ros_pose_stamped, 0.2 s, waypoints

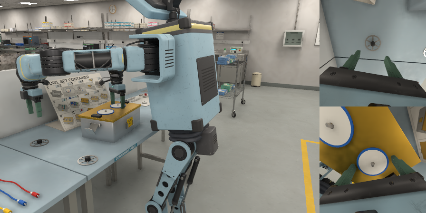R 362 17 136, 0 0 -100, 92 -39 0, 104. L 559 392 157, 0 -2 -100, -99 13 0, 70. Base. Camera -481 1047 510, 46 -84 -28, -88 -48 1
right_pose: {position: {x: 0.3618, y: 0.0169, z: 0.1360}, orientation: {x: 0.833, y: 0.554, z: 0.001, w: 0.000}}
right_gripper: {position: 0.1038}
left_pose: {position: {x: 0.5585, y: 0.3921, z: 0.1574}, orientation: {x: 0.659, y: -0.752, z: 0.007, w: 0.006}}
left_gripper: {position: 0.0699}
base: {forward: 0.0000, left: 0.0000, turn_left: 0.000}

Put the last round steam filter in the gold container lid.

right_pose: {position: {x: 0.3604, y: 0.0151, z: 0.1460}, orientation: {x: 0.830, y: 0.557, z: 0.001, w: -0.002}}
right_gripper: {position: 0.1040}
left_pose: {position: {x: 0.5587, y: 0.3930, z: 0.1444}, orientation: {x: 0.659, y: -0.752, z: 0.007, w: 0.006}}
left_gripper: {position: 0.0499}
base: {forward: 0.0001, left: 0.0007, turn_left: 0.001}
